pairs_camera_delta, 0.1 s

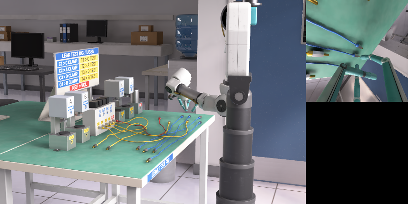R 200 53 2567, 18 61 77, 21 -79 58, 49, tips 0 53 154, 17 9 199, -17 10 199. Base. Camera 562, 0 -98 -18

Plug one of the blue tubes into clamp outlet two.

position x=-1 y=+5 z=+1 rotation rx=+0.0 ry=-0.1 rz=+0.0 grip=+1 thumb thumb_x=+0 thumb_y=+0 thumb_z=+0 index index_x=+0 index_y=+0 index_z=+0 middle middle_x=-1 middle_y=+0 middle_z=+0
